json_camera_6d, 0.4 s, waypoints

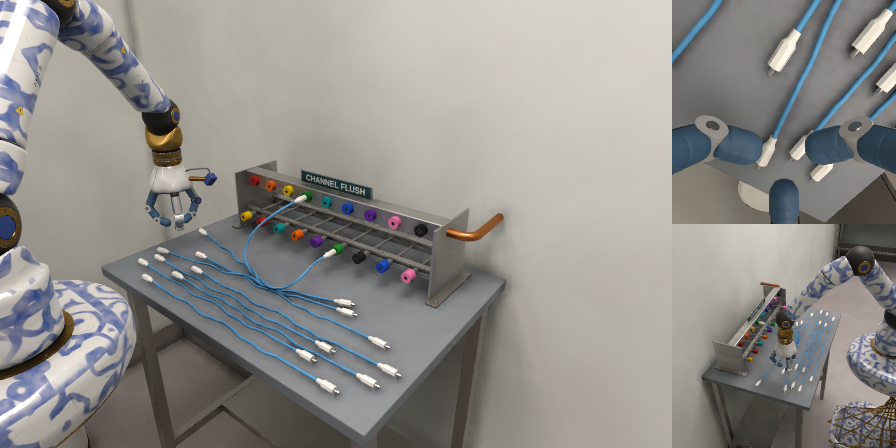R -361 4 1046, -1 91 41, -56 33 -76, 28, tips 0 -22 132, 19 11 133, -19 11 133. Base. Camera 511, 0 -91 -41
{"arm": {"position": [-0.361, 0.004, 1.046], "rotation": [0.827, 0.234, -0.511, -0.562, 0.335, -0.757], "gripper": 0.028, "thumb": [0.000, -0.022, 0.132], "index": [0.019, 0.011, 0.133], "middle": [-0.019, 0.011, 0.133]}, "base": [0.000, 0.000, 0.000]}

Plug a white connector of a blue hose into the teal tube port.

{"arm": {"position": [-0.405, 0.046, 1.081], "rotation": [0.887, 0.188, -0.422, -0.462, 0.360, -0.810], "gripper": 0.030, "thumb": [0.000, -0.022, 0.132], "index": [0.020, 0.011, 0.133], "middle": [-0.019, 0.011, 0.133]}, "base": [0.000, 0.000, 0.000]}
